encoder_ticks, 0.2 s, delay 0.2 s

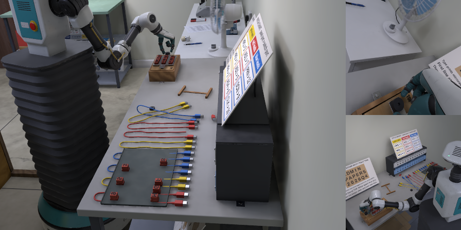R joints 20 5 98 -14 -86 29, 523 -311 931, 0 0 -100, 85 -53 0, 19, tips 15 24 124, 15 70 125, 6 44 69, -10 40 62, -22 40 55. Torso joints 403. Base. Camera -1095 -1350 1570, 74 47 -48, 51 -86 -7
2281,2102,3163,1885,1073,2373,19,15,24,124,15,70,125,6,44,69,-10,40,62,-22,40,55,403,0,0,2048

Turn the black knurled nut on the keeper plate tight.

2265,2290,3199,2386,1113,1937,19,15,23,124,15,70,125,6,44,72,-10,40,65,-21,38,58,403,0,0,2048
